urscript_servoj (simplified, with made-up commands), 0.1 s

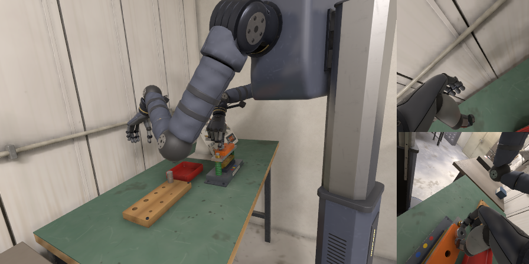R joints 64 23 -94 105 89 -55 -47, 333 46 965, 1 -1 -100, -53 85 -1, 12, tips 15 28 124, 15 65 125, 7 45 63, -10 42 56, -22 42 51. L joints 22 22 -11 104 6 -90 34, 570 300 1014, 0 0 -100, -92 -39 0, 59, tips 15 -10 125, 21 -84 126, 4 -84 126, -12 -84 122, -28 -86 110. Torso joints 845. Base. Camera -240 598 1206, 78 -59 -21, -62 -78 -8
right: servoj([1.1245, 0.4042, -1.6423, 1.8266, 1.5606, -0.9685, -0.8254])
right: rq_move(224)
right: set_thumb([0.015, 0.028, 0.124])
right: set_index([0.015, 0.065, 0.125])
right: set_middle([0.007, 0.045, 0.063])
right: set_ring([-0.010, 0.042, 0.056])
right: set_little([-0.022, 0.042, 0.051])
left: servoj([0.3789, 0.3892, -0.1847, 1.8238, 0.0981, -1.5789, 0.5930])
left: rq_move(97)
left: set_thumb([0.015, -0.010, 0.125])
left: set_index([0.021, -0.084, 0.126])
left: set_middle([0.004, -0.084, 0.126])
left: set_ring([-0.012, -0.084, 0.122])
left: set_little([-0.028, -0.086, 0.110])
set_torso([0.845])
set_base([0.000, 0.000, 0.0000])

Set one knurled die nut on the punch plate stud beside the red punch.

right: servoj([0.9901, 0.4887, -1.5521, 1.9867, 1.1466, -0.9182, -0.2541])
right: rq_move(255)
right: set_thumb([0.015, 0.041, 0.121])
right: set_index([0.017, 0.053, 0.122])
right: set_middle([0.007, 0.045, 0.062])
right: set_ring([-0.010, 0.043, 0.055])
left: servoj([0.3797, 0.3900, -0.1837, 1.8255, 0.0992, -1.5810, 0.5924])
left: set_middle([0.004, -0.085, 0.126])
left: set_ring([-0.012, -0.085, 0.122])
left: set_little([-0.027, -0.086, 0.110])
set_torso([0.844])
set_base([0.000, 0.000, 0.0001])
